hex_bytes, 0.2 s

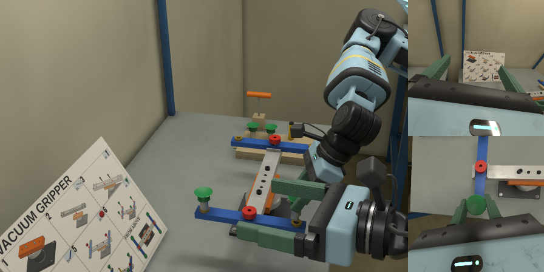R 164 622 835, -52 85 2, 3 0 100, 40. L 60 388 506, -89 8 45, 46 9 88, 110. Base. Camera 825, -2 48 88, 100 5 0

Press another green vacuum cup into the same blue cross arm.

7E6806830800800800BAF800800800800800800000800800800
